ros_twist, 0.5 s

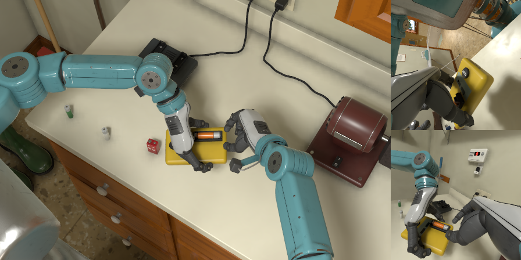R 526 -161 198, -13 50 -85, 85 51 17, 12, tips 16 28 124, 15 66 126, 6 43 75. L 507 -111 128, 41 -42 -81, 84 53 14, 83, tips 15 3 125, 21 -99 126, 4 -92 126. Camera 38 -444 1308, 37 28 -89, 55 -83 -3

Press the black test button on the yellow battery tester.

right_twist: {linear: {x: -0.009, y: -0.027, z: 0.007}, angular: {x: 0.00, y: 0.00, z: 0.00}}
right_gripper: {position: 0.038}
right_thumb: {thumb_x: -0.001, thumb_y: -0.038, thumb_z: -0.002}
right_index: {index_x: 0.000, index_y: 0.037, index_z: 0.000}
right_middle: {middle_x: 0.000, middle_y: 0.000, middle_z: 0.000}
left_twist: {linear: {x: 0.004, y: 0.002, z: -0.020}, angular: {x: -0.04, y: 0.03, z: 0.41}}
left_gripper: {position: 0.068}
left_thumb: {thumb_x: -0.003, thumb_y: -0.001, thumb_z: 0.000}
left_index: {index_x: 0.000, index_y: 0.000, index_z: 0.000}
left_middle: {middle_x: 0.000, middle_y: 0.000, middle_z: 0.000}
